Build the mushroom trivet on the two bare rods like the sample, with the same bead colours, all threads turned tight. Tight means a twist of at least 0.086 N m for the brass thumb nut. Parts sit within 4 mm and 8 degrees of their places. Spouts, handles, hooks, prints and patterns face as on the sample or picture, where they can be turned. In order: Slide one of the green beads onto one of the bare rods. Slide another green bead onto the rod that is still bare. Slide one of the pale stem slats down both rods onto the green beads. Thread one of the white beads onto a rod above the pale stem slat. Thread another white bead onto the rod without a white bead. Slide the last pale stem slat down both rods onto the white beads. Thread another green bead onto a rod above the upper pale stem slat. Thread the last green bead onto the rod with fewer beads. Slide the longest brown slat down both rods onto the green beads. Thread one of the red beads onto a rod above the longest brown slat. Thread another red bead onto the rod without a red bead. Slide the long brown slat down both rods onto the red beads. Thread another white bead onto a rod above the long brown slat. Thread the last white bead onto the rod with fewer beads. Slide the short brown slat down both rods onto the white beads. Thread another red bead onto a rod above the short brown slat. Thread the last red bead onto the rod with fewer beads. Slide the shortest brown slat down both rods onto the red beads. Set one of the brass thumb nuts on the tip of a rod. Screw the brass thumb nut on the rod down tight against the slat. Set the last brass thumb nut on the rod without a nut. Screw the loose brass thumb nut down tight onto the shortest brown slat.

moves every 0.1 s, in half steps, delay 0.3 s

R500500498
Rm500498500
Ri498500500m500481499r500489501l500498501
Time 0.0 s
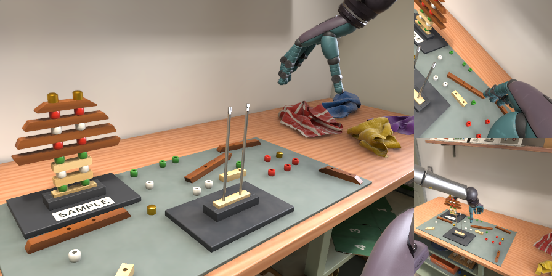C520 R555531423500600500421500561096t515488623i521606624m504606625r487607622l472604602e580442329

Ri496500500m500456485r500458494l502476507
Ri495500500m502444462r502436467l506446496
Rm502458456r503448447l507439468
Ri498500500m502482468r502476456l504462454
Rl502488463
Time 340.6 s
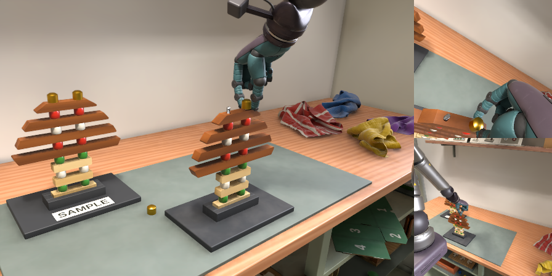C520 R523540410500600500459500591000t509537623i522557624m506545572r490541564l478540559e560417338

Rt505502500i499498500
Rt504497500i499504500
Rt504492501i498509501
Rt504491501i498510501
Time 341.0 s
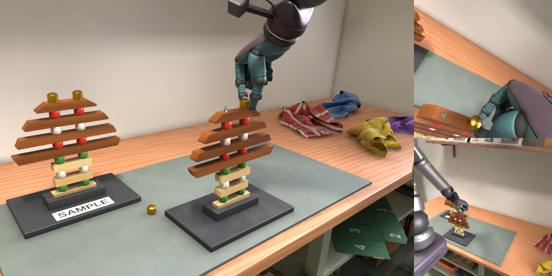C520 R523539410500600500459500591000t513537623i517555624m506545572r490541564l478540559e560417338

hold
Rt502494501i500504500
hold
Ri501501500
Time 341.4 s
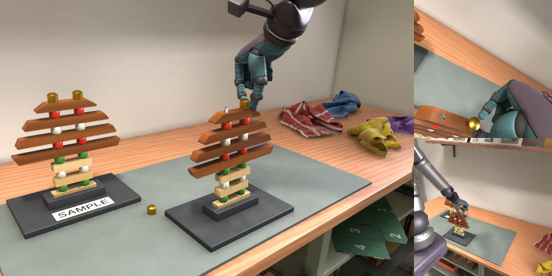C520 R523539410500600500459500591006t514533623i515564625m506545572r490541564l478540559e560417338

Rt501499500i500500501
Rt501497502m500499501r500500502
Rl501499501
Rt502495502i499500500m500500501
Rt503495502m500500501r500499501
Rt504494501
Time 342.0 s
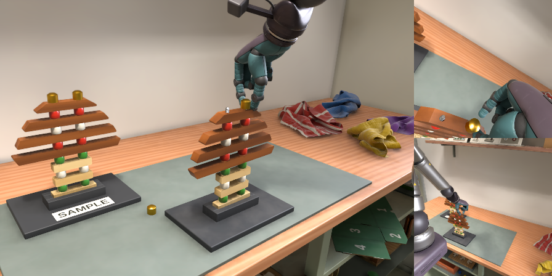C520 R523539410500600500459500591009t513531623i516566625m506544573r490541564l478540559e560417338

Rt505494501
Rm500500501
Rt506495501
hold
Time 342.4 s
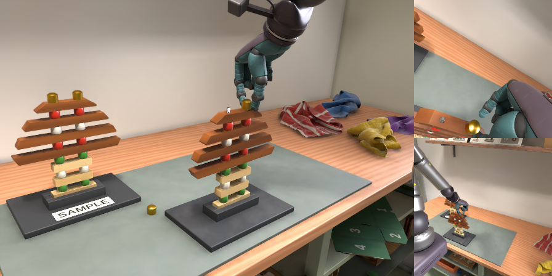C520 R523539410500600500459500591011t512529624i515566625m506544574r491540566l479539560e560417338

hold
R500502498t506496502
hold
R500500498
R503500496t505496501
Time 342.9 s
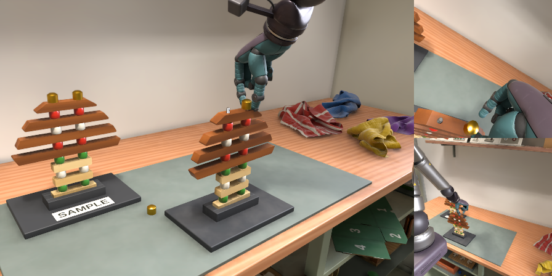C520 R523539410500600500459500591012t514528624i515566625m506544574r491540566l479539560e560417338

R503498496
hold
R501498496
Rt499501499
